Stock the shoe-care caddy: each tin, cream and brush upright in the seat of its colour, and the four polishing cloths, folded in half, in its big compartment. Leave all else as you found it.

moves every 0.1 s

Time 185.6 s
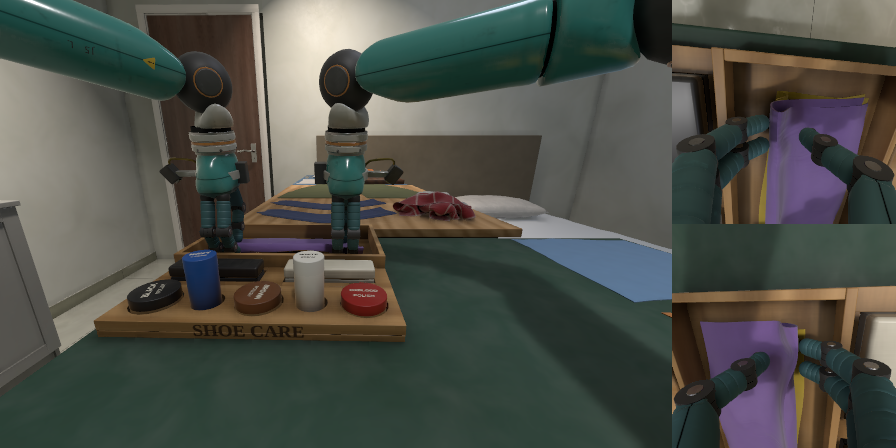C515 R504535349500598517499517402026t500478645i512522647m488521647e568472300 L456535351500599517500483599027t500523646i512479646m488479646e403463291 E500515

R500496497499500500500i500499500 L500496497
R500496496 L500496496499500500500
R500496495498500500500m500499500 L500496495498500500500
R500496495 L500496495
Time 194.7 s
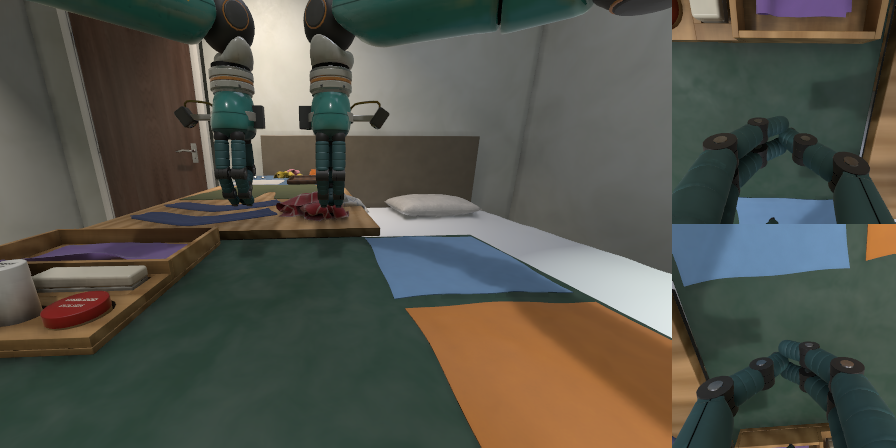C515 R497516346500600500500500400000t500495643i512503646m488503646e555462299 L461516347500600500500500600000t500504644i512496646m488496646e411455292 E500515

B500484498
B500489498
B500493498
hold
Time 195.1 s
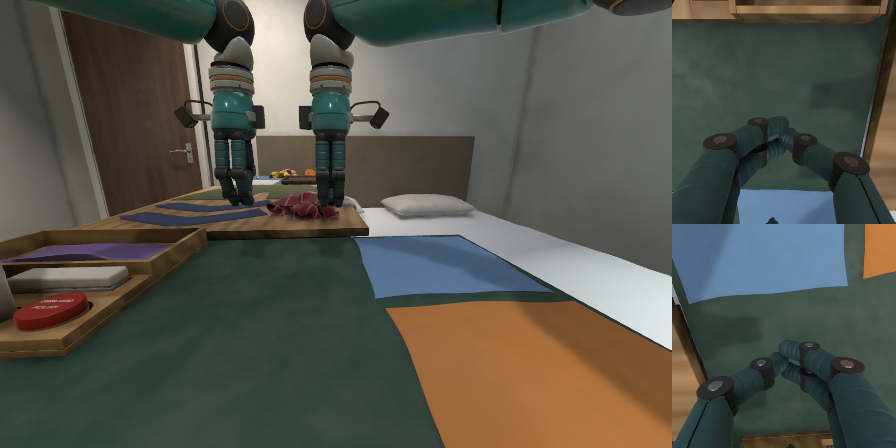C514 R502520352500600500501500400000t500495643i512503646m488503646e561466305 L466519353500600500499500600000t500504644i512496646m488496646e417459297 E500515

hold
hold
hold
hold
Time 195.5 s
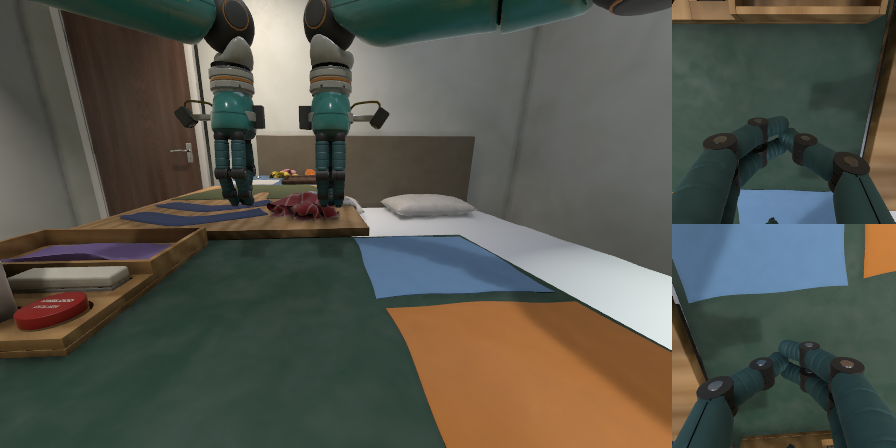C514 R502520352500600500501500400000t500495643i512503646m488503646e561466305 L466519353500600500499500600000t500504644i512496646m488496646e417459297 E500515

hold
R504500500t500495502i500505502m500505502 L503500500t500505501i500495501m500496501
R509501501t500477504i500521504m500523504 L507501500t500524504i500478504m500480503
R514501501t500463503i500537503m500537503 L511501500t500540503i500463503m500465503
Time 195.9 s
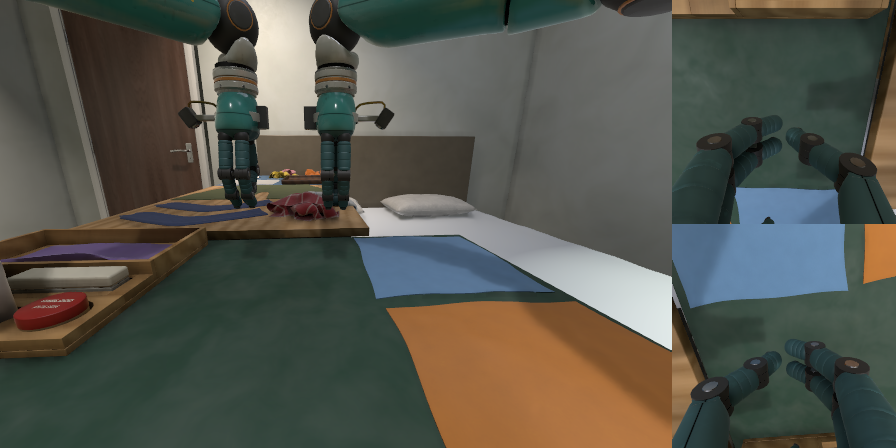C514 R504520352500600500501500400003t500489645i512509648m488509647e563466305 L468520353500600500499500600002t500510645i512490647m488491647e418459298 E500515

R517501501500499500500t500456500i500538501m500539501 L514501501500499500500t500540501i500461501m500462501
R521501502i500527499m500527499 L517501501t500531498
R525502502499499500500t500483498i500519497m500519497 L520502500499499500500i500481498m500481498
R528503502499499500500 L523502500t500507499i500490498
